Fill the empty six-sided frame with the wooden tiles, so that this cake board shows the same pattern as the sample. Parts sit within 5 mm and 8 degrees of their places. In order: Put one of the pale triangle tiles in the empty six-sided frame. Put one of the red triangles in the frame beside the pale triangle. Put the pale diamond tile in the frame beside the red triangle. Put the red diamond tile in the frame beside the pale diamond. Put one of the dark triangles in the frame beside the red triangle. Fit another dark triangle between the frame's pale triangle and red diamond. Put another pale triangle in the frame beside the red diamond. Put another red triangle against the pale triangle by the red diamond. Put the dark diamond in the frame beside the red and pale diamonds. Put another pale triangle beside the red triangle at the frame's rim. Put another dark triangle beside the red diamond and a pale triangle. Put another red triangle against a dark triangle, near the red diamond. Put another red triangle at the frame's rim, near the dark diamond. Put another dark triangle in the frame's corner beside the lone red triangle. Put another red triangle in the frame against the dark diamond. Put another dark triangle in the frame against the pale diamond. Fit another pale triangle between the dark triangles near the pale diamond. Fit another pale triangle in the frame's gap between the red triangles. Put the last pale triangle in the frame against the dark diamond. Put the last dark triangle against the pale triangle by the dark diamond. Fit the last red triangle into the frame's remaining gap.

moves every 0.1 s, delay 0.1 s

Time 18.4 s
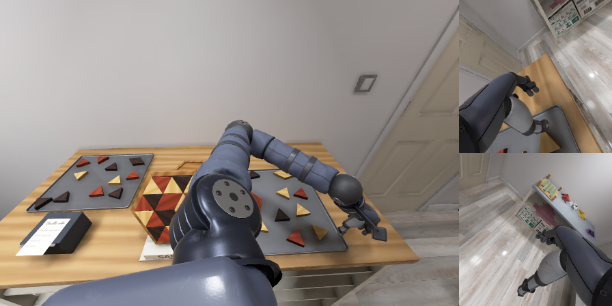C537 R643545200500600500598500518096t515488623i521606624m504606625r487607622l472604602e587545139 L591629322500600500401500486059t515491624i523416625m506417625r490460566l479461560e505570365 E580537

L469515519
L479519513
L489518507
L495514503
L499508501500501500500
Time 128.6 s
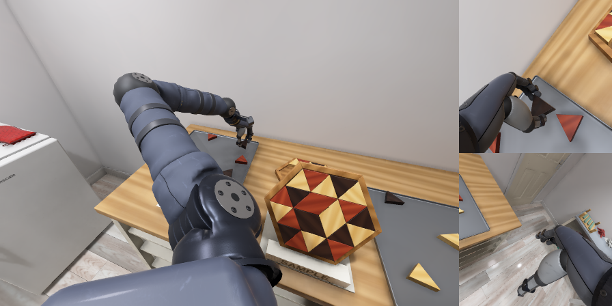C537 R642545201500600500598500518096t515488623i521606624m504606625r487607622l472604602e587545139 L520611415500600500427500432037t515480624i525429625m506428625r490459558l479460553e446534350 E580537

L556500468500523499500t500497500i499502500m500501500r500499501l500499501
L555500469499522500500t500495500m500502500r500500502l500500502
L555500469499522500500t500491499i499504499m500504499l500500501
L554500469500521500500r499499499l500499499
L550502471500518499500t500493499i499505499m501504499
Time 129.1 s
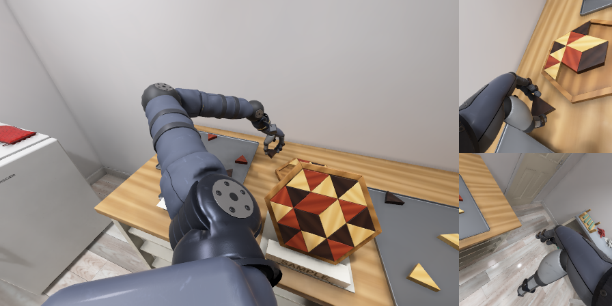C537 R642545201500600500598500518096t515488623i521606624m504606625r487607622l472604602e587545139 L547611400500600500407500464036t515480624i524429625m506428625r490459560l478460554e454540357 E580537

L544504475500514499500t500495499i499504499m501503499l500500499
L535507480500511500500t500496500i499503500m501502500r500501501l501501501
L526511485500508500500r500501502l501501502
L516512491500505500500t500496500i499502500r500501503l501501502
L507510495500503500500t501497499l500500502
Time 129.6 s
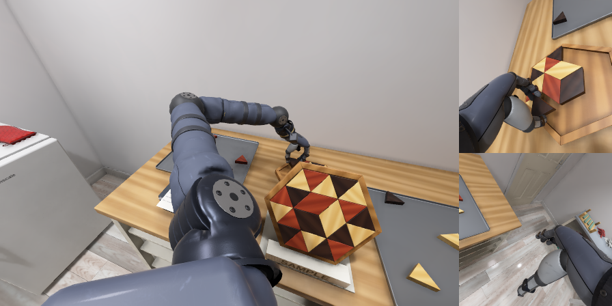C537 R642545201500600500598500518096t515488623i521606624m504606625r487607622l472604602e587545139 L567615389500600500401500486037t515481625i524429626m506428626r490459560l479460555e469549364 E580537

L502506498r500501502l500500502
L500502500500500499500m500501499r500500502l500500502
L500500500t500497500
hold
L500500500t500493499i499503499m500502499
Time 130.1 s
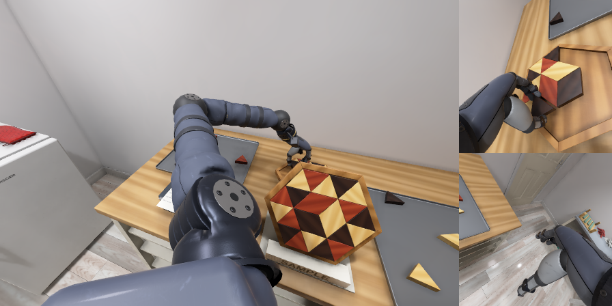C537 R642545201500600500598500518096t515488623i521606624m504606625r487607622l472604602e587545139 L568617388500600500401500487038t515481625i524429626m506428625r490459563l478460557e470549364 E580537

L500504500t500492499m500503500r500500499l501500499
L500508500500499500500t500494499r500500498l501500498
L500508500
L501505501
L502502501t500495499m501502499
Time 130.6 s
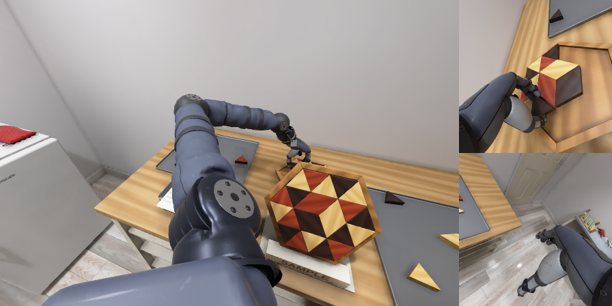C537 R642545201500600500598500518096t515488623i521606624m504606625r487607622l472604602e587545139 L568620388500600500401500486037t515481624i524429625m506429626r490459561l479460555e470550364 E580537

L503501500t500496500
L503500500
L502500500500500499500t500494500
L499501499500500494500t500494499
L496503499501500488500t500495499
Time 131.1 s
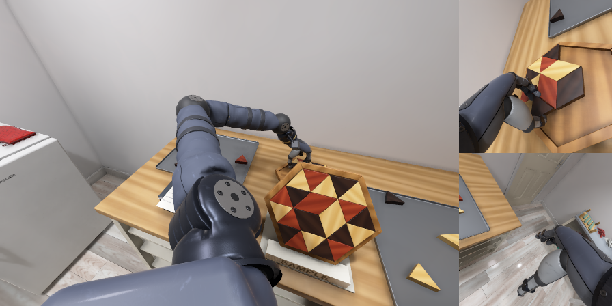C537 R642545201500600500598500518096t515488623i521606624m504606625r487607622l472604602e587545139 L569620388502600500401502486037t515481625i524429625m506429625r490459561l479460555e471550365 E580537

L495503499502500485500t501496499
L495503499502500486500i499502500r500500501l500500501
L497502500501500491500
Lt500493499i499503500
Li499504499m500503499r500500499l500500499
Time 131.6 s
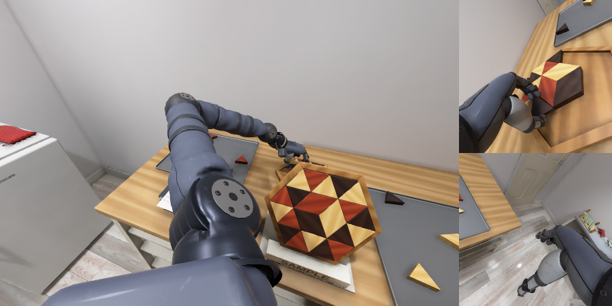C537 R642545201500600500598500518096t515488623i521606624m504606625r487607622l472604602e587545139 L568621388523597503404523487037t515481624i524429626m506428625r490459562l479460556e465548362 E580537

L500500500
L500500500t500496500i499503500m500502500
Lt500498500i500501500m500501500l500500501
L501500500t500501500i500499500m500499500r500500501
Lt500502500i500497500m500497500
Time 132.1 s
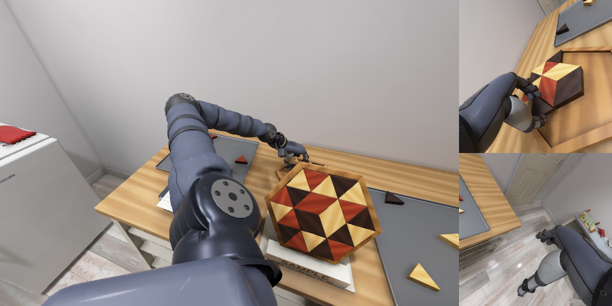C537 R642545201500600500598500518096t515488623i521606624m504606625r487607622l472604602e587545139 L568622388523597503403523487038t515481625i524429626m506428625r490459561l478460556e465548362 E580537

L500498500t500503500i500496500m500496500
L499490501500498500500t500504500i500495500m500495500
L497482502500495501500t500507500i500491500m501492500r500500502l501500501
L487477509500490502500t500504500l501500502
L476477517500484503500r500500502l501501502e484478490
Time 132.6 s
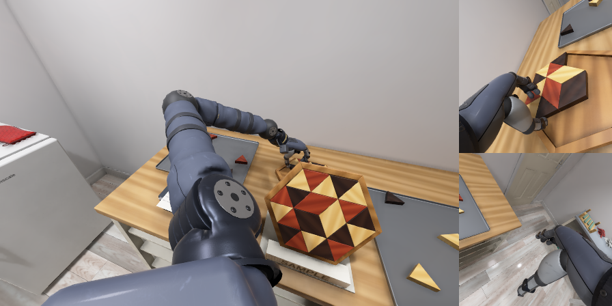C537 R642545201500600500598500518096t515488623i521606624m504606625r487607622l472604602e587545139 L566615390521598504404521479054t515488625i524419626m506419625r490459563l479460557e463544361 E580537

L469484521499480503500r500500502l500500502
L467492520498479503500l500500501
L467497518498479504500r500500502l500500501
L467499516498478504500
L461499515497474504500
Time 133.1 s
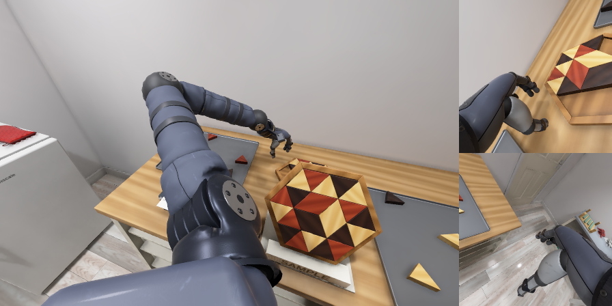C537 R642545201500600500598500518096t515488623i521606624m504606625r487607622l472604602e587545139 L548611400512599508418514444055t515488625i524418626m507418625r490459566l479461559e456532355 E580537

L453500516496469504500e479496487
L447501514495466504500
L444504510495465504500
L448511506495469503500
L456519502496475502500
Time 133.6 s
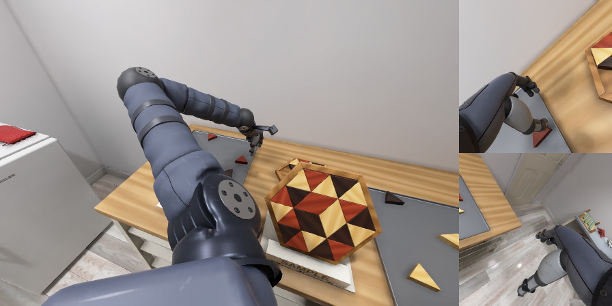C537 R642545201500600500598500518096t515488623i521606624m504606625r487607622l472604602e587545139 L521613406502600503463504407055t515488625i524418626m507418625r490459566l479461560e446530348 E580537

L470525500497482502500
L484526499498487501500
L495522500
L499515500499498500500
hold
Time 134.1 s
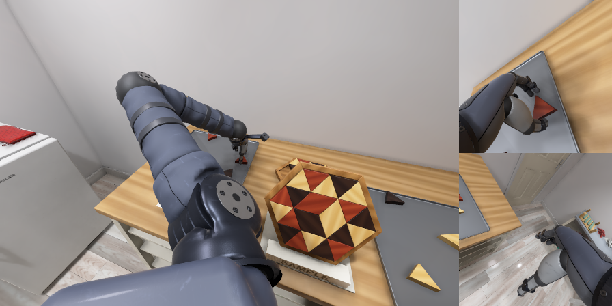C537 R642545201500600500598500518096t515488623i521606624m504606625r487607622l472604602e587545139 L512624406500600500482500402055t515488625i524418626m507418625r490459566l479461560e446532349 E580537

L500501499
hold
hold
L500501500500501501500t500496500i500504500m500504500
L500501500t500495500i500510500m500505500
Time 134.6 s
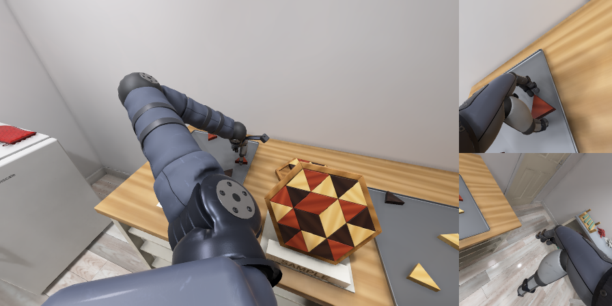C537 R642545201500600500598500518096t515488623i521606624m504606625r487607622l472604602e587545139 L512625406500600500482500402054t515488625i524418626m507419625r490459566l479461560e447533350 E580537

L500501500i500505500m500505500
Lt500496500i500506500m500505500
L500500500t500496500m500505500
Lt500496500
Lt500499500i499502500m500501500
